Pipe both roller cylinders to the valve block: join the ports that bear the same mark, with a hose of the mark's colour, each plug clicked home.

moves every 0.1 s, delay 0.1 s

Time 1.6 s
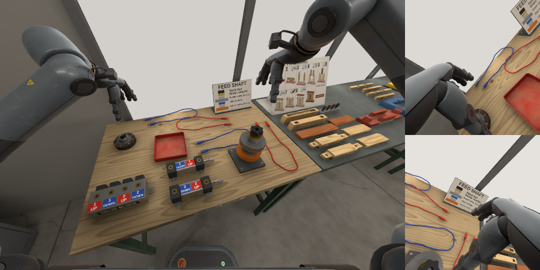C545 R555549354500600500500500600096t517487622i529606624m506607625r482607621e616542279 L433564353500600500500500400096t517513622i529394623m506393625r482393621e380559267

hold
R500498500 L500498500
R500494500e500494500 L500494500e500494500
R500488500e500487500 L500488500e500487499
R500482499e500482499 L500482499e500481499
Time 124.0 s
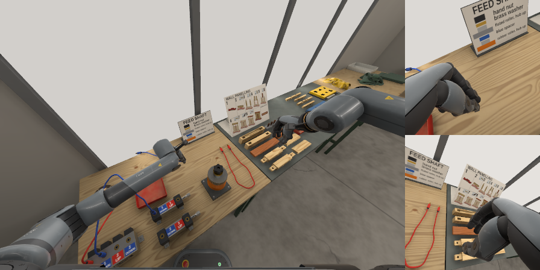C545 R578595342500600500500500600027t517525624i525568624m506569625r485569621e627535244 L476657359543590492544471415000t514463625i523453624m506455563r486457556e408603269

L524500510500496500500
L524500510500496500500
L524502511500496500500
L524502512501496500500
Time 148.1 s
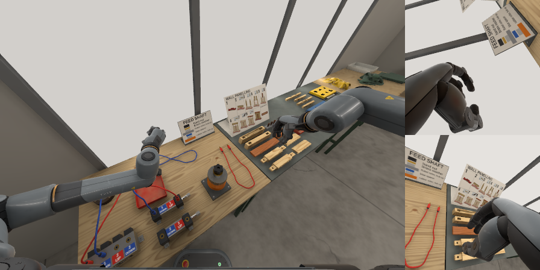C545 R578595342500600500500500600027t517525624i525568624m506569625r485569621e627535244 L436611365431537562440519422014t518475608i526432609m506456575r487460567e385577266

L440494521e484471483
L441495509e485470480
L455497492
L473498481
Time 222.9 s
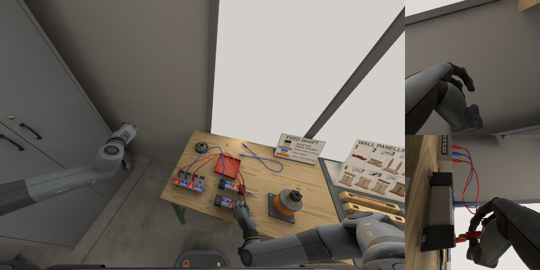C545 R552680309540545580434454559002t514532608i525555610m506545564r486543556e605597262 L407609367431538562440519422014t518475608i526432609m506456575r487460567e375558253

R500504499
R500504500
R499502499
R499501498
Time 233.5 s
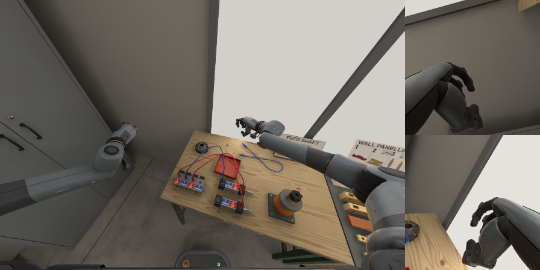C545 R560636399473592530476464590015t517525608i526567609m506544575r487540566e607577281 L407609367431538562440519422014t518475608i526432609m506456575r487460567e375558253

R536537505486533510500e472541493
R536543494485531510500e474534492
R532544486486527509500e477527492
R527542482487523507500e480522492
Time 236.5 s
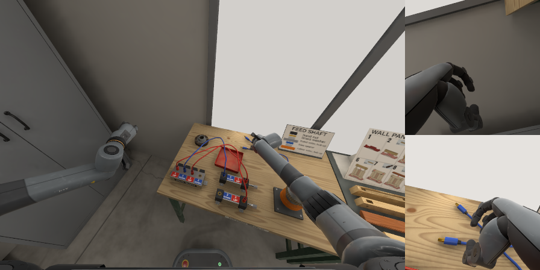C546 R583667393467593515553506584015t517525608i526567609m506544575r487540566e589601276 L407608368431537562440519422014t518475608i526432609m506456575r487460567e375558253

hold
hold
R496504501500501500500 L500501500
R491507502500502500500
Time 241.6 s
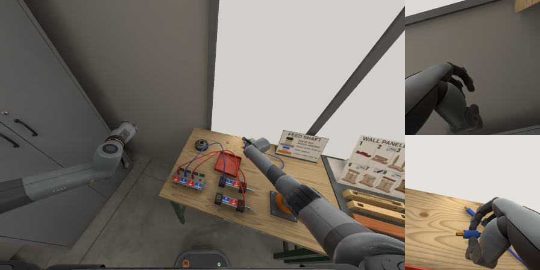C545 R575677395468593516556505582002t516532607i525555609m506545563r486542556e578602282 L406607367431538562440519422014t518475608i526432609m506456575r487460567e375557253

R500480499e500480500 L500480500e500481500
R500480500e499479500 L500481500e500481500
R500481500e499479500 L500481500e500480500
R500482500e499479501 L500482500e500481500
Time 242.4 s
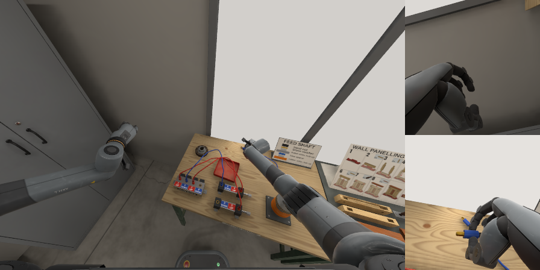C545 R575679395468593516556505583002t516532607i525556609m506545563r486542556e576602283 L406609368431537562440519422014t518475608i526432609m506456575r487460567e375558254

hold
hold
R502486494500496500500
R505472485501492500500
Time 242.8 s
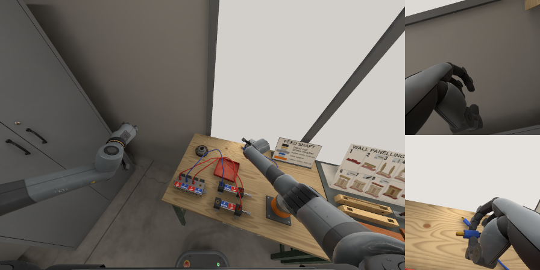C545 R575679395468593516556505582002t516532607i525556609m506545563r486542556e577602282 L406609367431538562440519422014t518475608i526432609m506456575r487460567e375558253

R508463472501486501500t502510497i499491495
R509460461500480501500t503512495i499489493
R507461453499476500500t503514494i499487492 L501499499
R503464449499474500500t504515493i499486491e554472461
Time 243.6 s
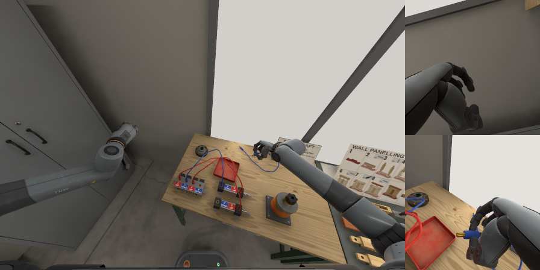C545 R577652361465594496500505600001t514532607i525555609m506545563r486542556e615590252 L406609368431537562440519422014t518475608i526432609m506456575r487460567e375558254

R474490458499471501500
R468494461499471501500
R460498465499471501500
R454499468500471500500
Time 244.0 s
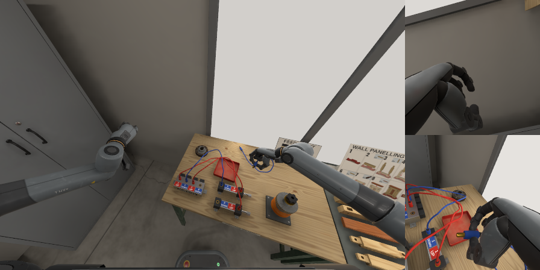C545 R567647342470594482459505591001t514532607i525555609m506545563r486542556e621581247 L406609368431537562440519422014t518475608i526432609m506456575r487460567e375558254

R452499472504473498500
R453499477509476495500
R457499483514479493500t505514494i499488493r500501500
R462499489519482493500t505509496i499492496
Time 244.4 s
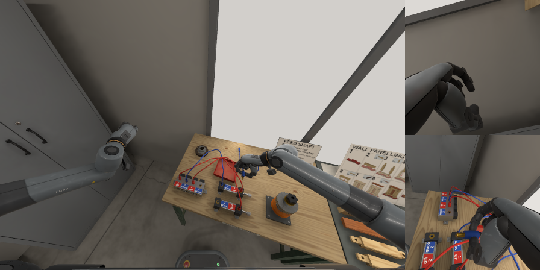C545 R548647330483596478427502568001t514532607i525555609m506545563r486542556e620583250 L406609367431538562440519422014t518475608i526432609m506456575r487460567e375558253

R466501493522485494500t505508497i500493497
R467503495523487494500i499493496
R467504498525488495500
R467505500526489496500
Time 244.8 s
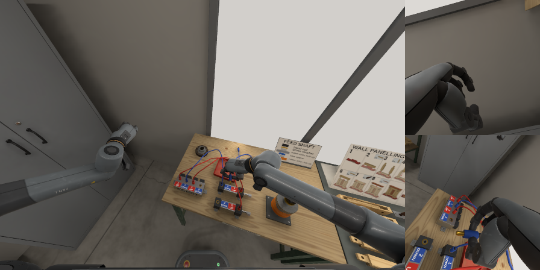C545 R532648327496600506412493548003t516531608i525555609m506545563r486543556e616589249 L406609368431537562440519422014t518475608i526432609m506456575r487460567e375558254

R468507502526490497500t502511495i499490494
R469509503526491498500t502510495i499491495
R470512505527493499500t502512494i499490494
R471514508528495499500t503514494i499488493
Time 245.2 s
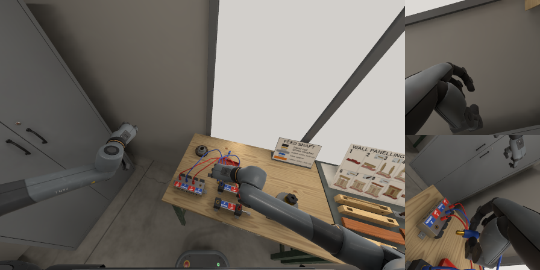C545 R518650330497590543406483529002t516531608i525555609m506545563r486543556e607601243 L406609368431538562440519422014t518475608i526432609m506456575r487460567e375558254

R473518511529497499500t504515493i499487492
R474523513529499500500t504517492i499486491
R476533516528500500500t505518491i499484490
R478542517526500499500
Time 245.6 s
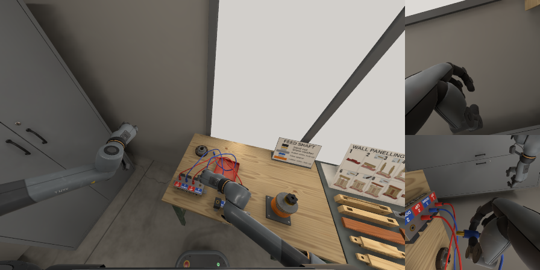C545 R506657336495565576404474515002t516532608i525555609m506545563r486543556e586616229 L406609368431537562440519422014t518475608i526432609m506456575r487460567e375558254

R483542512516500499500
R490535508506501500500
R498521505
hold
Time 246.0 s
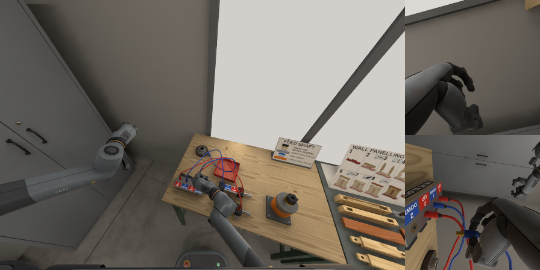C545 R498672342495543590404472508001t516532608i525555609m506545563r486543556e560622225 L407609368431538562440519422014t518475608i526432609m506456575r487460567e376558254

Rt504516492i499486491
Rt504512495i499490494
Rt503509496i499493496
hold
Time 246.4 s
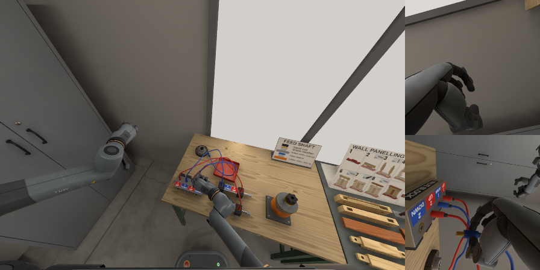C545 R498674343496543590404472509002t515532608i525555609m506545563r486543556e558622226 L406609368431537562440519422014t518475608i526432609m506456575r487460567e375558254

R500501501t503509496
hold
hold
R500500500
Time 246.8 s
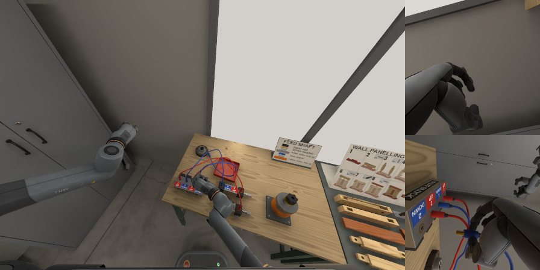C545 R498674343496543590404472509002t516532608i525556609m506545563r486543556e558622226 L406609367431538562440519422014t518475608i526432609m506456575r487460567e375558253

hold
hold
R499506502502500501500
R498513503503500502500
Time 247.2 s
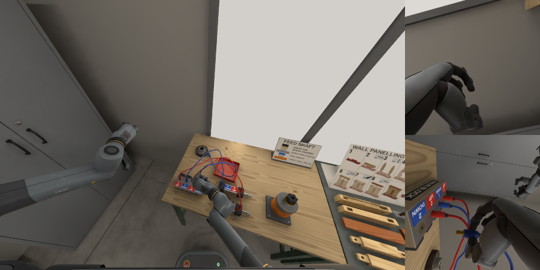C545 R498675343496543590404472509002t516532608i525556609m506545563r486543556e558622226 L407609368431538562440519422014t518475608i526432609m506456575r487460567e375558254

R497519504503500502500
R497522504503500502500t502511495i499490495
R498519503t503512494i499489493
R499513501t503514493i499487492
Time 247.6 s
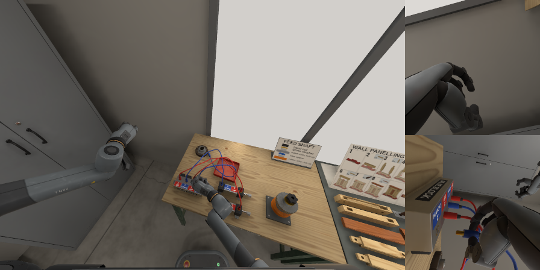C545 R497683345494539592405469507002t516532608i525556609m506545563r486543556e552622231 L407609368431538562440519422014t518475608i526432609m506456575r487460567e375558253

R501507500t504515492i499486491
Rt504514493i499487492
Rt503513494i499489494
Rt503508496i500493496
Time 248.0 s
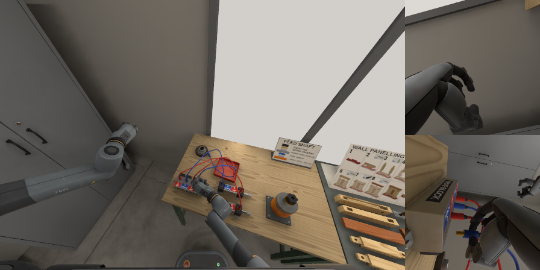C545 R497686345495539592405469508002t516532607i525555609m506545563r486543556e551622233 L406609368431537562440519422014t518475608i526432609m506456575r487460567e375558254

R499500499
R500501498t503508497
R500502497i499493497
R501504497
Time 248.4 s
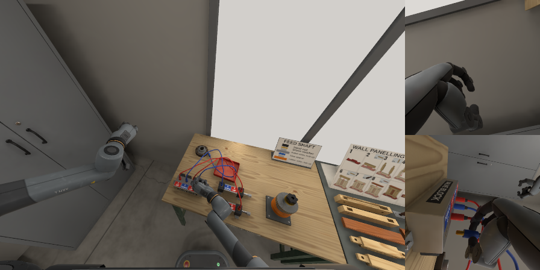C545 R497686344494539592405469507003t516531608i525556609m506545563r486543556e551622233 L406609368431538562440519422014t518475608i526432609m506456575r487460567e375558253

R500505498
R500505500e502501504
R500505500e504501505
R501506499e503500504
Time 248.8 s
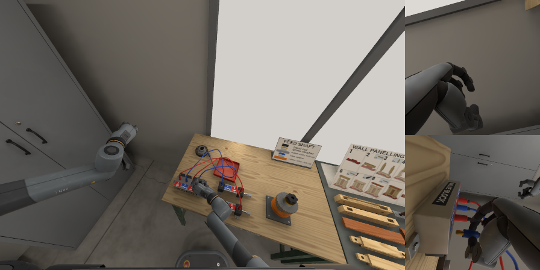C545 R497688344495538592405469507003t517531608i525556610m506545563r486543556e551622234 L407609368431538562440519422014t518475608i526432609m506456575r487460567e375558254

R500505499e502500504
R501504499e501500503
R501503499e500500502
R501503498
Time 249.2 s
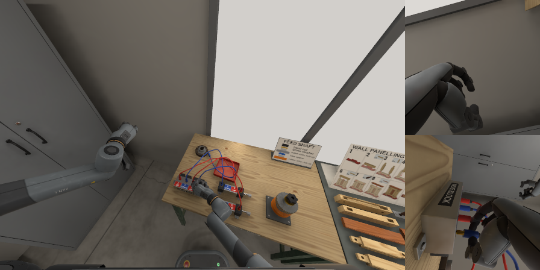C545 R497690344494538592405469507002t516532608i525556610m506545563r486543556e551622235 L406609368431537562440519422014t518475608i526432609m506456575r487460567e375558254

R501503498t502510496i499491495
R502504497t502511495i499490494
R503504497t503512494i499488493
R503505497t504513494i499487492
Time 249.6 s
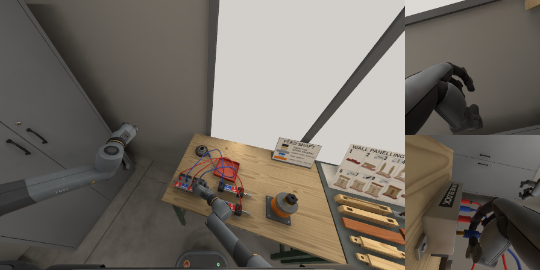C545 R497690343494538592405468507002t515532607i525556609m506545563r486543556e552622235 L406609368431537562440519422014t518475608i526432609m506456575r487460567e375558254

R502505498t504514493i499486491
R502506498
R503506497
R504507497
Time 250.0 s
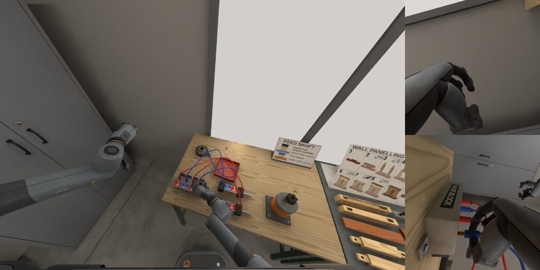C545 R497690343494538592405468507001t515533607i525556609m506545563r486543556e552622235 L406609368431537562440519422014t518475608i526432609m506456575r487460567e375558254

R503507498
R503508499
R502508500
hold
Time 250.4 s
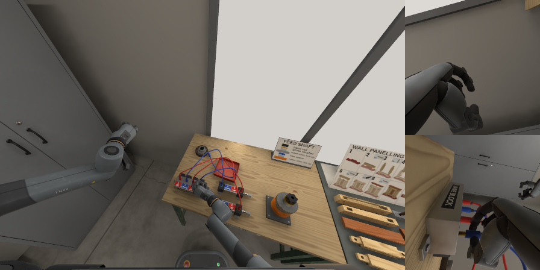C545 R497691343494538592406468507001t514533606i525556609m506545563r486543556e551622236 L406609368431537562440519422014t518475608i526432609m506456575r487460567e375558254

R501500500500500500500
R501500500
hold
hold
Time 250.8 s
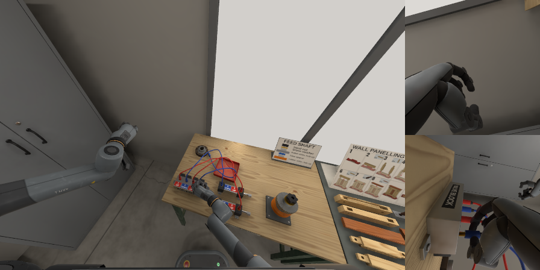C545 R497691342494538592406468507001t514533607i525555609m506545563r486543556e552622235 L406609367431538562440519422014t518475608i526432609m506456575r487460567e375558253

hold
hold
Rt504510497i499490495
Rt504506499i499493497
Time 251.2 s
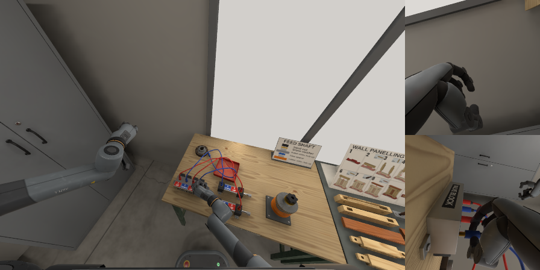C545 R497691342494538592406468507001t514533607i525555609m506545563r486543556e551622235 L406609368431537562440519422014t518475608i526432609m506456575r487460567e375558254

Rt504506498
hold
hold
R500497500499500499500
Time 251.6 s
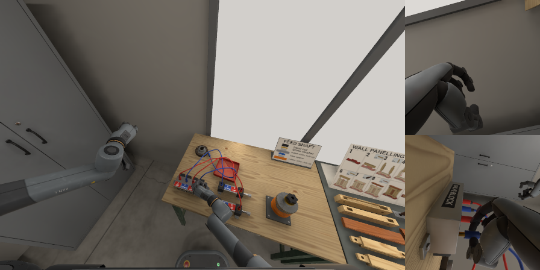C545 R497691342494538592406468507002t514532608i525555609m506545563r486543556e551622235 L406609368431537562440519422014t518475608i526432609m506456575r487460567e375558253

R500493500
R499493502
R498495503500499500500
R498497503
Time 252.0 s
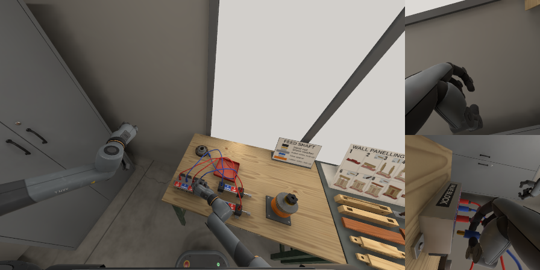C545 R497689343494539592405469507002t515531608i525555610m506545563r486543556e552622234 L406609368431537562440519422014t518475608i526432609m506456575r487460567e375558254

hold
hold
hold
hold
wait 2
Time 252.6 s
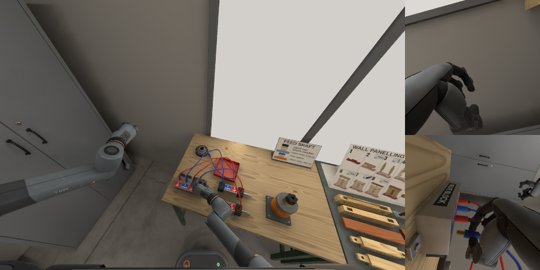C545 R497688343494539592405469506002t515531608i525555610m506545563r486543556e553622234 L406609368431538562440519422014t518475608i526432609m506456575r487460567e375558253

hold
R501500500
R503502500
R504503500
R502504500
R500505500
